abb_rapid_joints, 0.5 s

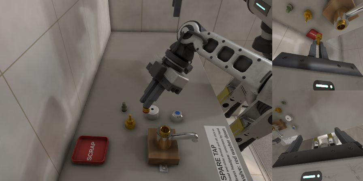R joints 118 12 -89 85 117 -99 75, 402 2 322, 0 0 -100, 0 -100 0, 110. L joints 80 68 -78 119 52 -89 82, 479 346 166, 50 31 -81, -53 84 -1, 10. Torso joints 434. Base. Camera 463 725 526, 9 -76 -64, -99 -12 0
T_ROB_R: MoveAbsJ [118.3,12.4,-89.3,84.6,117.2,-98.9,74.6], vmax, fine, tool0;
T_ROB_R: g_MoveTo 110.0;
T_ROB_L: MoveAbsJ [79.8,68.2,-78.4,119.3,52.2,-88.6,82.4], vmax, fine, tool0;
T_ROB_L: g_MoveTo 10.5;
Set_torso [433.6];
Set_base [0.0,0.0,0.0];

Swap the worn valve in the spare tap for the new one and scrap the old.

T_ROB_R: MoveAbsJ [118.3,12.4,-89.4,84.6,117.1,-98.9,74.6], vmax, fine, tool0;
T_ROB_L: MoveAbsJ [77.4,81.7,-77.2,129.5,53.3,-86.8,83.0], vmax, fine, tool0;
T_ROB_L: g_MoveTo 0.5;
